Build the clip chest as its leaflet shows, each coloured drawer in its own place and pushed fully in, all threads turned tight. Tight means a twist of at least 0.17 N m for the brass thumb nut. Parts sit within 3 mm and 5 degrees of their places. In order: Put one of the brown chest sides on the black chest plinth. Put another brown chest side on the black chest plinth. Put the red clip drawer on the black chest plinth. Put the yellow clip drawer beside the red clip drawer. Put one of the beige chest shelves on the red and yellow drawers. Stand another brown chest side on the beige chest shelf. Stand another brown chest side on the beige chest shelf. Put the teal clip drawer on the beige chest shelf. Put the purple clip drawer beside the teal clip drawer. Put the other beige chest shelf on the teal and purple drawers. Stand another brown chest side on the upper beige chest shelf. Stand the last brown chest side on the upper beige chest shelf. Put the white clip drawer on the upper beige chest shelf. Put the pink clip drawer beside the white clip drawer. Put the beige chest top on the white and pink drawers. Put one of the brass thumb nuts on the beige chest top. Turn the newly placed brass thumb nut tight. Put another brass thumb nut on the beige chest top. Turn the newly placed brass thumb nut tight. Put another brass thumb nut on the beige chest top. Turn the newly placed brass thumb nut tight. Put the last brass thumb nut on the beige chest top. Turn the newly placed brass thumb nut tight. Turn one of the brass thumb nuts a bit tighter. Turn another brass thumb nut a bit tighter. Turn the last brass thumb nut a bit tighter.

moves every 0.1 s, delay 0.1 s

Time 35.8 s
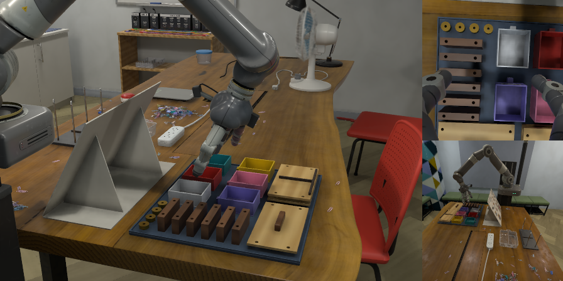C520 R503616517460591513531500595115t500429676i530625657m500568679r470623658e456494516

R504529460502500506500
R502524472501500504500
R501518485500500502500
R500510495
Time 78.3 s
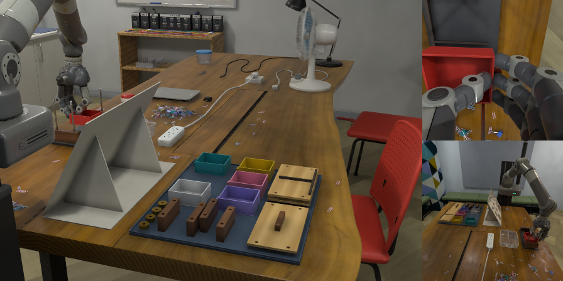C520 R378634680493600502406493534000t500488675i530509678m500509678r470508678e394514595

R501512500
R501509499
R502505498
R503502498
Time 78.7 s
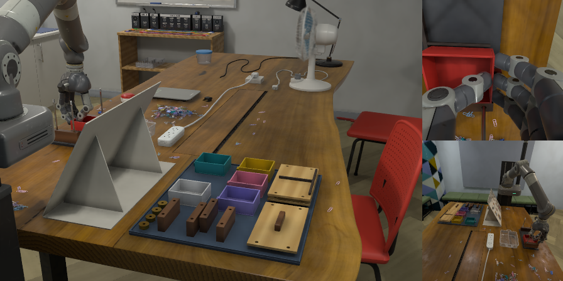C520 R378639680493600503406493534000t500488675i530509678m500509678r470508678e394516596

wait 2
Rt500509497i500495498m500497499r500495498
Rt500499500i500499500m500499500r500499500
Rt500498500i500502500m500501500r500501500
Rt500497500i500503500m500503500r500503500
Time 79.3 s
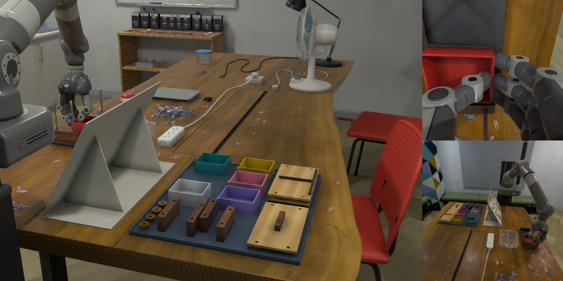C520 R379639680493600503406493534000t500486676i530510678m500510678r470510679e395516596

Rt500497499i500504499m500504499r500504499
Rt500492500i500509500m500509500r500510500
Rt500494500r500509500
R500499500r500506500
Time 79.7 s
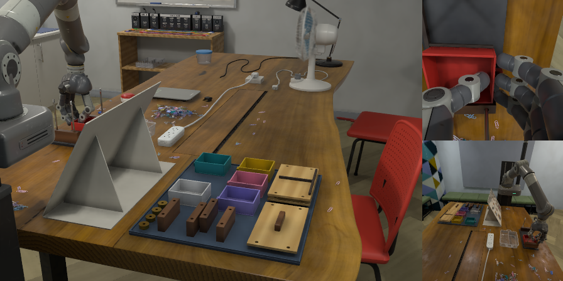C520 R379639680493600503406493534013t500481675i530517678m500517678r470517678e395516596

Rt500498500i500502500
hold
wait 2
R500496499
R500489499
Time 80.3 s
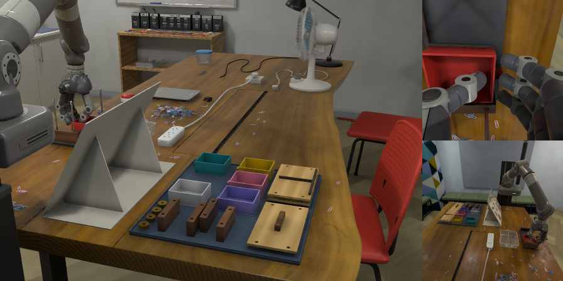C520 R379639679493600503406493534017t500479675i530519678m500520678r470519678e395515596

R500477500
R500464500
R500454500
R500448500
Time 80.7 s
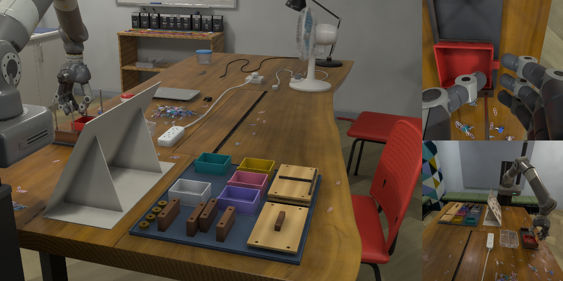C520 R379624679493600503406493534017t500479675i530519678m500520678r470519678e394507591

R503447499
R508449498
R521459496
R538475493
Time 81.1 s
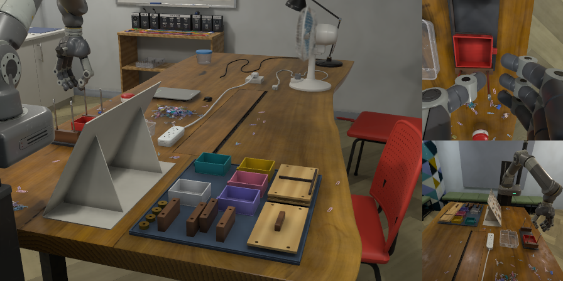C520 R383602678493600503406493534017t500479675i530519678m500520678r470519678e396497584

R550487490
R553492488499500500500
R552494486
R551495485499499499500
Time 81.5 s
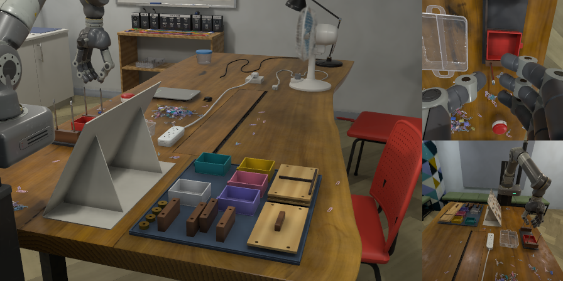C520 R406598673493600503406493534017t500479675i530519678m500520678r470519678e405494579

R551495483
R550495482
R550494481
R549494480
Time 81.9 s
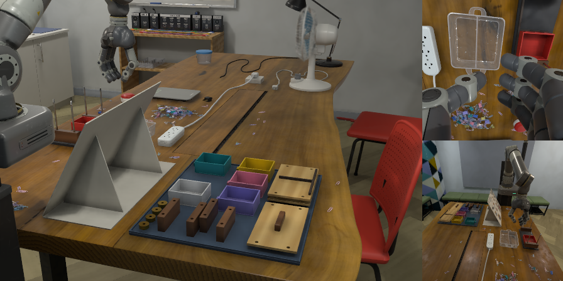C520 R428596665494600502406494533017t500479675i530519678m500520678r470519678e414491573

R549495478
R548496476
R547496474
R546496473
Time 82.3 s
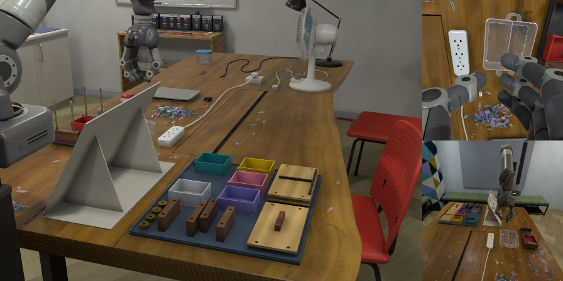C520 R450594655494600502406494533017t500479675i530519678m500520678r470519678e422490567

R545496472
R545496471500499500500
R544497470
R543497468
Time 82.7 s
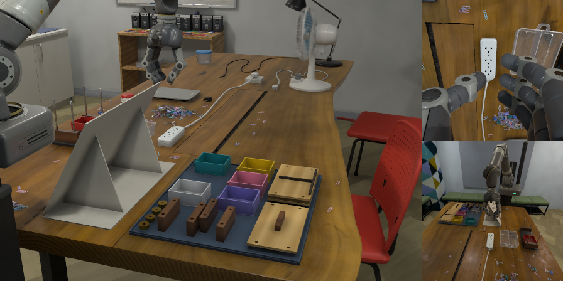C520 R470592642494600502405493532017t500479675i530519678m500520678r470519678e429488559

R542498466499500499500
R541499465
R539502465
R538506464
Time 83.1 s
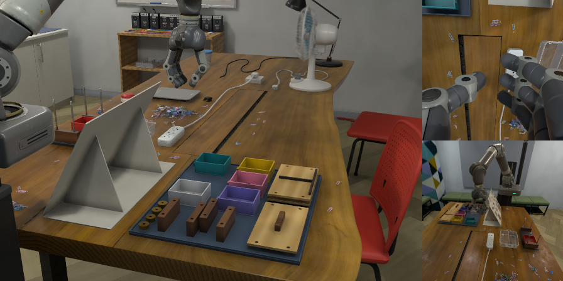C520 R488592626494600502405494532017t500479675i530519678m500520678r470519678e435488552

R536512464
R534520465
R532526465
R530529465500499499500
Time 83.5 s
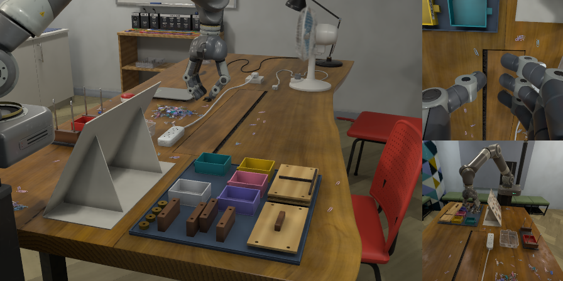C520 R502598613494600502405494532017t500479675i530519678m500520678r470519678e441490548

R529530466
R527530466
R527530465
R526529464
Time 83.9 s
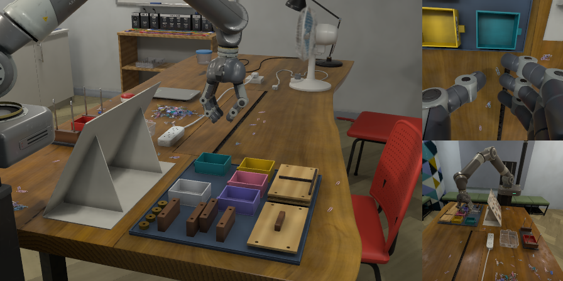C520 R516613595495600501405495531017t500479675i530519678m500520678r470519678e451497541

R524529465
R522529468
R517525475
R510519485
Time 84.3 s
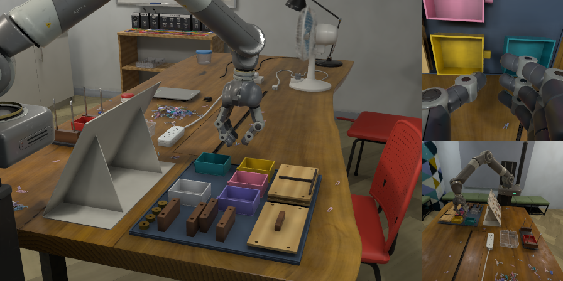C520 R525626581495600502405494531017t500479675i530519678m500520678r470519678e458504536

R504511494
hold
hold
R499500500
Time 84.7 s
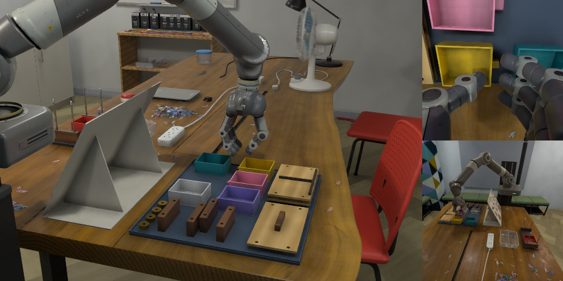C520 R527629580495600502405495531017t500479675i530519678m500520678r470519678e460505535

hold
R500504501
R500509501
R500516500
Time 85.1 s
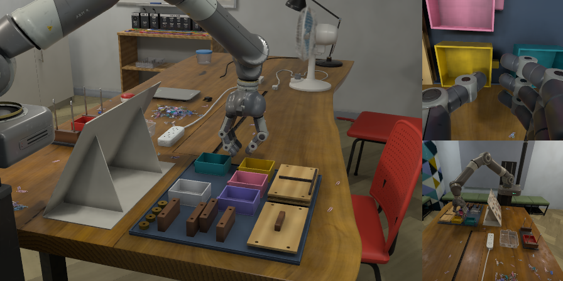C520 R526631580495600502405495531017t500479675i530519678m500520678r470519678e460506536

R500521500
R500520500
R500516500
R500509500
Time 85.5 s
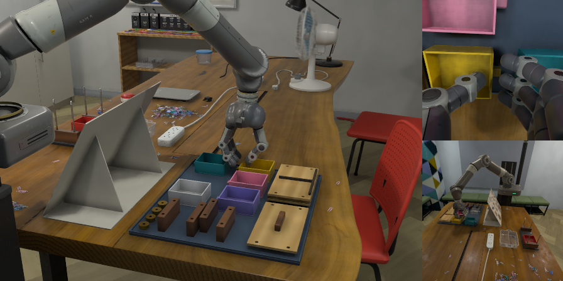C520 R526639580495600501405495531017t500479675i530519678m500520678r470519678e462510537

hold
hold
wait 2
Rt500503500i500496500m500496500r500496500
Rt500504500i500495500m500495500r500495500
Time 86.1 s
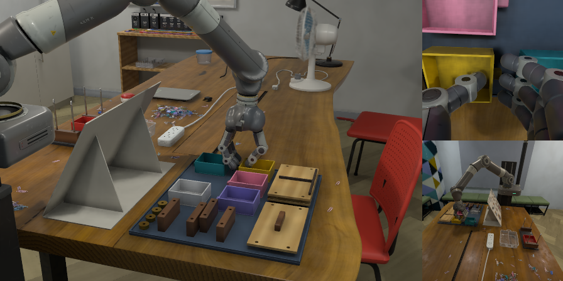C520 R526640580495600502405495531017t500479675i530519678m500519678r470519678e463512537

Rm500495500
Rt500504500i500495500m500495500r500495500
Rt500504500i500495500m500495500r500495500
Rt500504500i500495500m500495500r500495500
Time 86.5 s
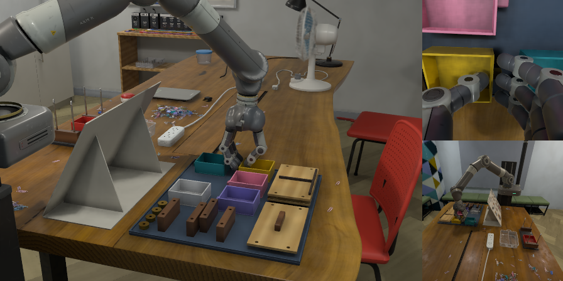C520 R526640580495600502405495531006t500484675i530513678m500513678r470513678e463512537

Rt500504501i500495500m500495500r500495500
Rt500504501i500495500m500495500r500495500
Rt500502499i500499499m500498499r500499499
R500494500t500509495i500496497m500495497r500496497
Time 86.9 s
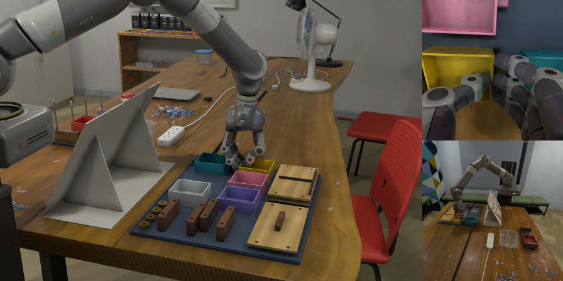C520 R526640580495600502405495531000t500486677i530509679m500509679r470509679e463511537

R499485501t500515492i500492496m500492496r500492496
R498470503t500517491i500491496m500491496r500491496
R495458507t500517492
R488457517
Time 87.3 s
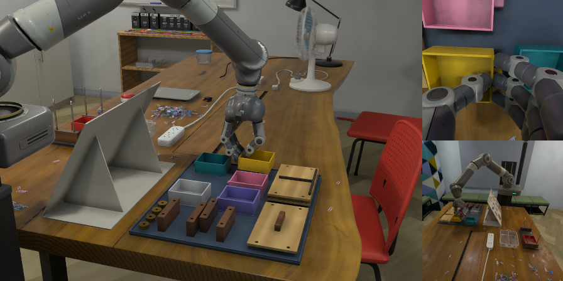C520 R526631581495600502405495531000t500488675i530509677m500509678r470509677e461507536

R481461528m500491496
R476465534
R473467535
R472468535
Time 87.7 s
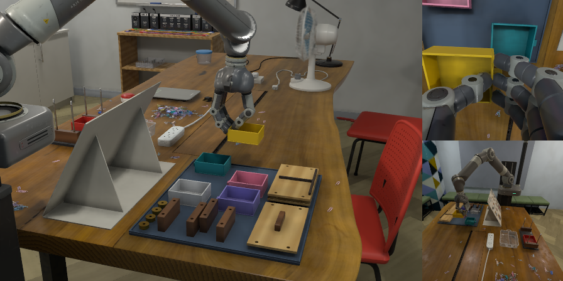C520 R516612595496600502405495531000t500488675i530509677m500509678r470509677e450495541

R472468535
R471468534
R470467533
R470467532
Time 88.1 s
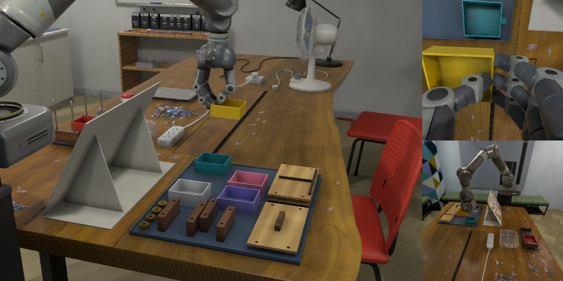C520 R503597610495600502405495531000t500488675i530509677m500509678r470509677e441489545

R469469531
R465475531500501500500
R462480532
R459489533
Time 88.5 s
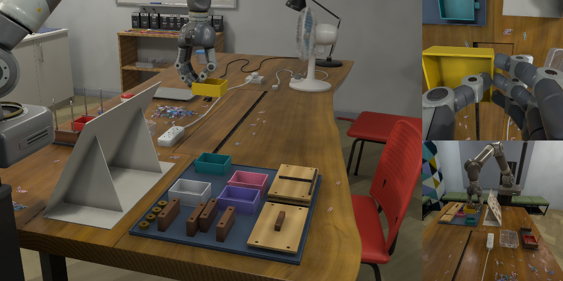C520 R490587623496600502405495532000t500488675i530509677m500509678r470509677e435485548

R457497532
R455503530
R454504529
R453505527
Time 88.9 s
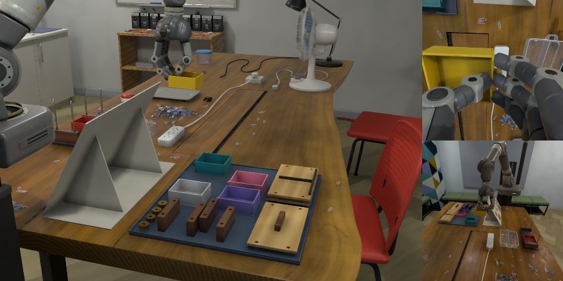C520 R470586636496600502405495532000t500488675i530509677m500509678r470509677e427484554

R452505525
R451505523500501500500
R450505521
R449506519
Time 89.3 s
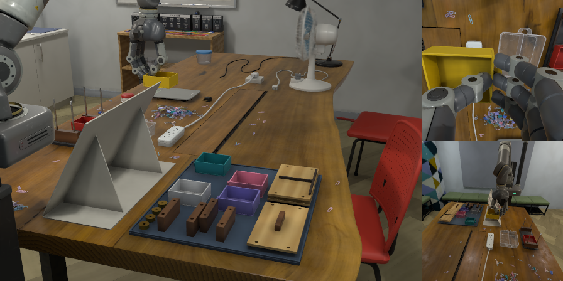C520 R449588647496600501406496533000t500488675i530509677m500509678r470509677e420483560

R449506517
R448506515
R448507513
R447507511
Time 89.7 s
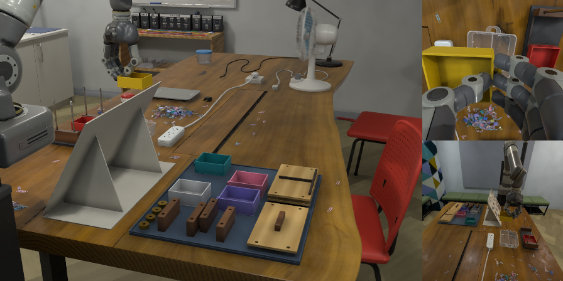C520 R423592655496600501406496533000t500488675i530509677m500509678r470509677e410483565

R447507510
R447507508
R446507506500501501500
R446507505
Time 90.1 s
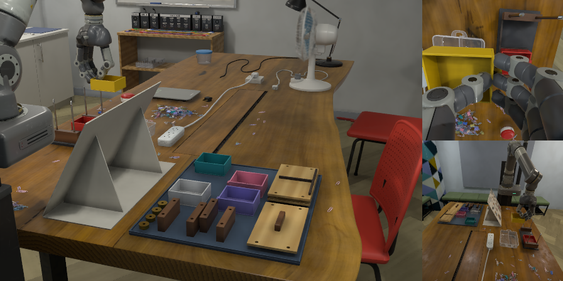C520 R399595659495600501406495534000t500488675i530509677m500509678r470509677e402483569

R447507503
R449507502501500500500
R454506501
R467504500
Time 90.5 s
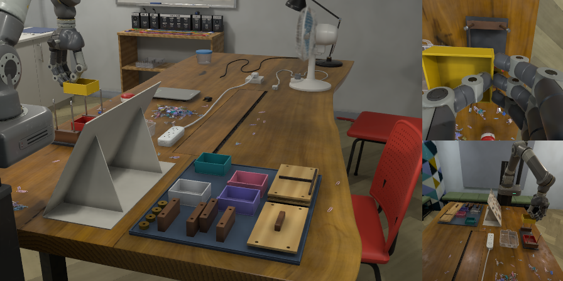C520 R376598660495600502406495534000t500488675i530509677m500509678r470509677e393484572

R480502500500500500500
R491501499
hold
R500500500
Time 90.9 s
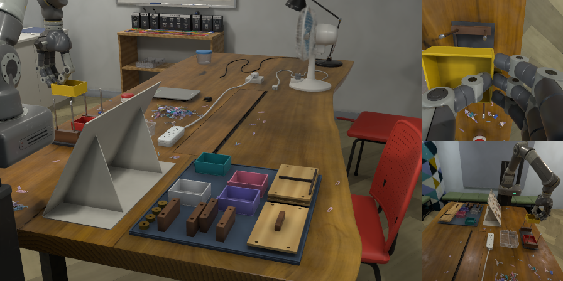C520 R371599660496600502406495534000t500488675i530509677m500509678r470509677e391484573

hold
R500501500
R500506501
R500512502499500499500
R500522501
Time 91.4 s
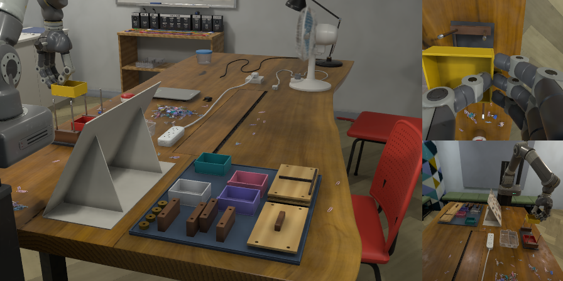C520 R371601661496600502406495534000t500488675i530509677m500509678r470509677e391486575

R500531500
R501535500
R501535500
R500535500
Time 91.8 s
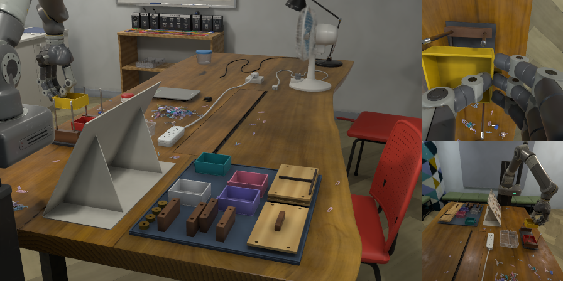C520 R371615661496600501406496534000t500488675i530509677m500509678r470509677e391492581

R500533500
R500529500
R500524499
R500520498
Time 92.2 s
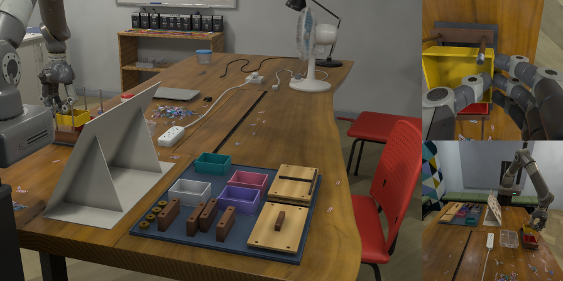C520 R371627661496600501406496534000t500488675i530509677m500509678r470509677e391497585

R499517497
R499515498
R500513498
R501510499
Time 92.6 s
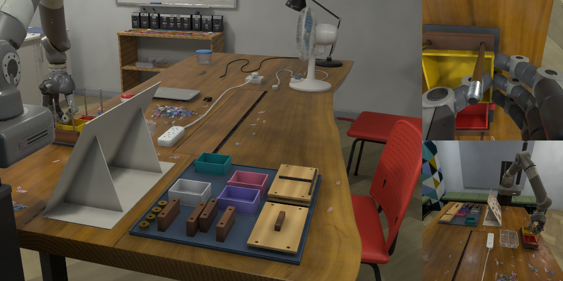C520 R370636660496600501406496534000t500488675i530509677m500509678r470509677e391502588

R502507500
R503504500
R504502499
hold
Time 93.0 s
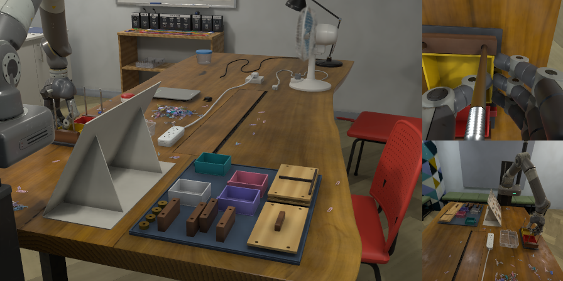C520 R371639660496600501406496534000t500488675i530509677m500509678r470509677e391503589

hold
hold
R501499500t500508496i500496498m500495498r500496498
Rt500499500i500499500m500499500r500499500
R501498500t500498500i500501500m500501500r500501500
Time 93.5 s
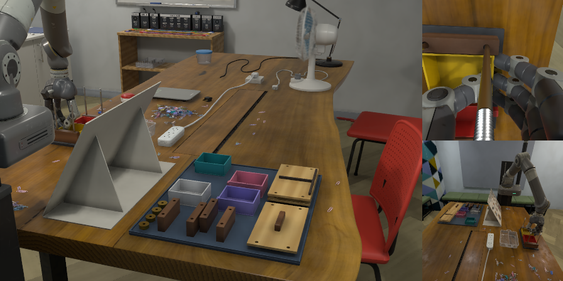C520 R372639660496600501406496534000t500488675i530509677m500509678r470509677e392503589

R501497500t500497500i500503500m500503500r500503500
R500492499t500497500i500504500m500504500r500504500
R500485500t500492500i500510500m500510500r500510500
R500471500t500484500i500517500m500517500r500517500
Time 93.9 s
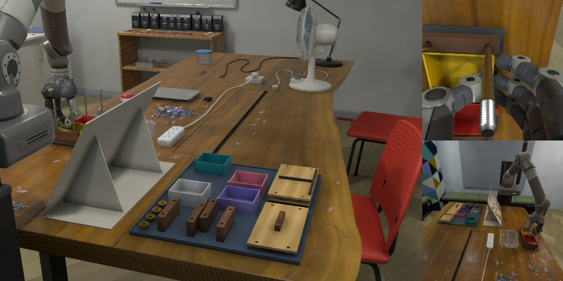C520 R372637660496600501406496534005t500484675i530512678m500512678r470512678e392500587

R500459500t500476500i500519500m500523500r500519500
R500451500t500472501i500521501m500520501r500521501
R500448500t500470501i500525501m500524501r500525501
R503448498499501500500t500470500i500529501m500528500r500529501
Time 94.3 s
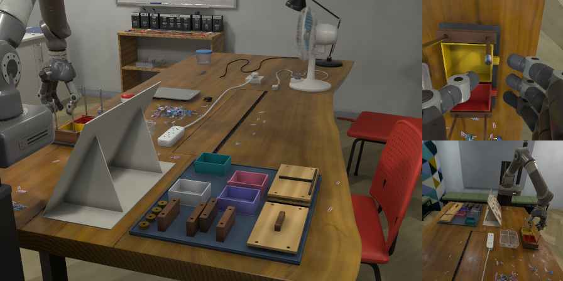C520 R372618660496600502406496534051t500460676i530534678m500535678r470534678e392490579

R509450495499504500500t500472500i500532500m500531500r500532500
R522461488499510500500i500523499m500523499r500523499
R535473481499517500500
R543480477499520500500
